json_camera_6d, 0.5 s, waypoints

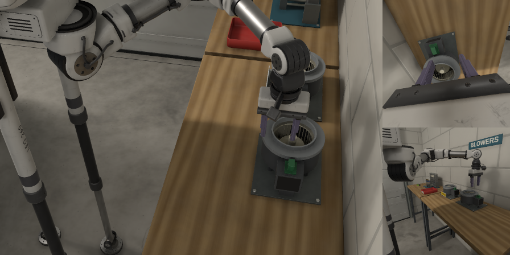R 210 13 1170, 1 71 70, -98 -13 15, 60. Base. Camera 1035, -1 -72 -70
{"arm": {"position": [0.210, 0.013, 1.170], "rotation": [-0.200, 0.689, -0.697, -0.980, -0.132, 0.150], "gripper": 0.060}, "base": [0.000, 0.000, 0.000]}

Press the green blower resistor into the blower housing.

{"done": true}
